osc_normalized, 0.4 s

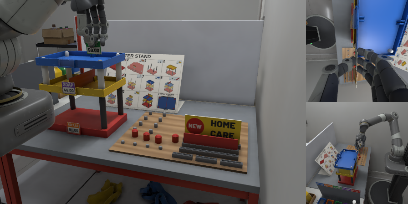R 482 -19 388, 18 0 -98, 98 -1 18, 0, tips 0 -13 175, 30 8 178, 0 8 178, -30 9 178. Base. Camera -369 -525 491, 90 30 -33, 31 -95 -1

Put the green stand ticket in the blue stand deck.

[0.022, 0.573, 0.012, 0.000, 0.013, -0.003, 1.00, 0.000, 0.000, 0.000, 0.000, 0.000, 0.000, 0.000, 0.000, 0.000, 0.000, 0.000, 0.000, 0.000, 0.000, 0.000]
